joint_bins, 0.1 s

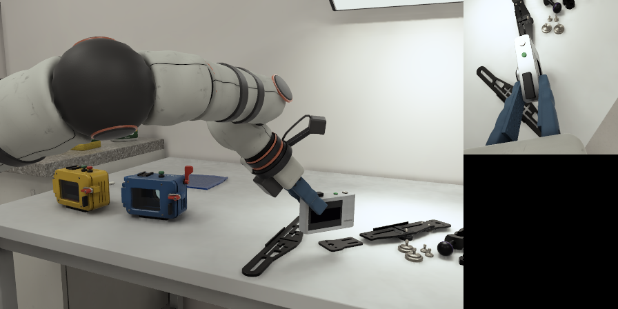R joints -8 110 84 -103 49 49, 482 -521 97, 54 -47 -69, -65 -76 0, 25. Torso joints 590. Camera -174 -678 298, 89 42 -17, 43 -90 0

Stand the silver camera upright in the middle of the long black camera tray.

129 123 123 140 121 102 1 128
